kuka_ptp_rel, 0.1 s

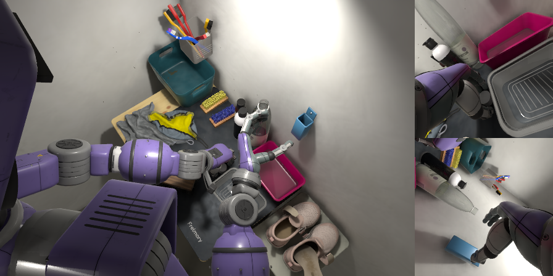R joints -15 31 18 134 -34 -20 -22, 416 -394 289, 70 -71 0, 71 70 0, 76, tips 15 2 125, 21 92 125, 4 92 125, -12 93 122. L joints 67 -16 -93 58 14 -53 58, 402 -261 21, 0 1 -100, -81 59 0, 43, tips 15 -18 124, 24 -75 125, 6 -76 125, -10 -40 66. Torso joints 449. Camera 58 -325 957, 42 12 -90, 17 -98 -5

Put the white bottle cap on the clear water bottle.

L: GRIP(42.1)
L: SET_thumb({thumb_x 0.0, thumb_y -1.1, thumb_z 0.0})
L: SET_index({index_x 0.0, index_y 1.0, index_z 0.1})
